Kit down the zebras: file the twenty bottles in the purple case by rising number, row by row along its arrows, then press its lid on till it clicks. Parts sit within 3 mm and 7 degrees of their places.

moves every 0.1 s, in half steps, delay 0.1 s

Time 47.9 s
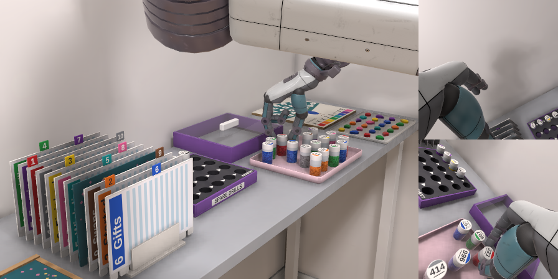C519 R547617596500600500402500521012t522535653i524581655m509554593e685540584 L478500519500600500581500442119t522514652i530370654m506370654e495511409

Ri500498499
Rt500508498i501491498m500500497
R500498500t501515496i502486496m500499496
R500478500t501516495i502485495e502484501
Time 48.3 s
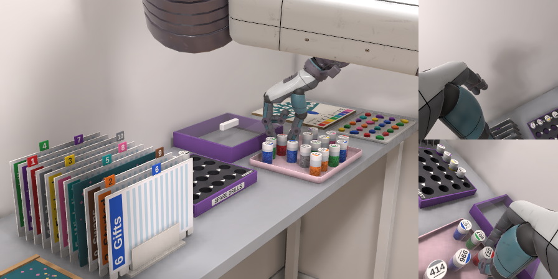C519 R547617596500600500402500521010t521536653i523578654m509555591e684540584 L478500519500600500581500442119t522514652i530370654m506370654e495511409

R500452500t502517495i503484495m500500496
R500430500m500500496
R497428497m500500496
R469438488m500500496
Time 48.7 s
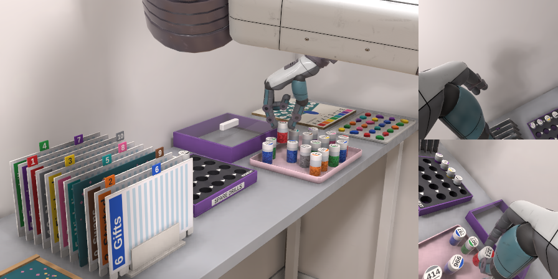C519 R547609596500600500402500521008t521537653i524578654m509554587e686536584 L478500519500600500581500442119t522514652i530370654m506370654e495511409

R441458476499498498500
R418482464499496498500m500500496e420496505
R409494462500496500500e415498502
R407498461m500500497e414504499
